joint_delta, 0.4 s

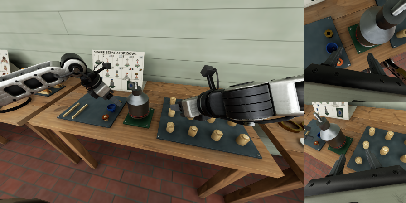R joints 124 33 -121 132 -132 45 88, 430 -17 192, 61 45 -65, 59 -81 0, 57. L joints 66 73 -59 116 -96 74 8, 454 285 143, 37 -23 -90, -54 -84 0, 72. Torso joints 420. Camera 123 20 444, 75 18 -63, 23 -97 0

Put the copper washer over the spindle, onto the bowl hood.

L503463463401496629433500
